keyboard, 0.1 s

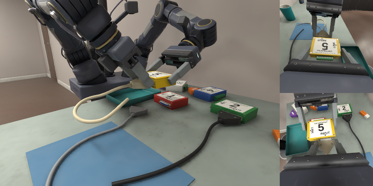R 3 95 406, 55 77 32, 51 0 -86, 54. L 54 97 460, -72 52 -45, -53 0 85, 101. Camera 1007, -1 31 95, 100 2 0

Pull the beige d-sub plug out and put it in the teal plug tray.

R> q1 x10 L> x10
